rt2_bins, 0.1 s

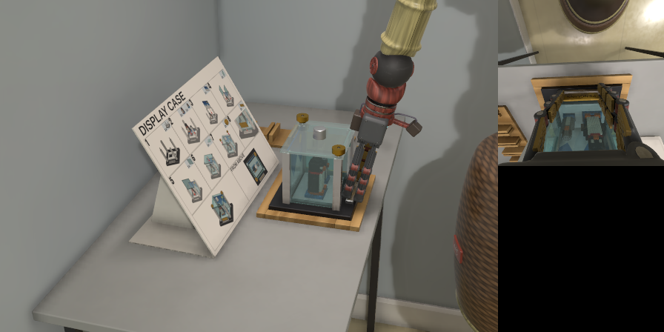R 369 -225 49, 20 -5 -98, 26 97 0, 73. Base. Camera 527 1096 794, 5 -88 -47, -100 -4 -3

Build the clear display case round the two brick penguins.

0 128 128 128 128 128 128 93 128 128 128
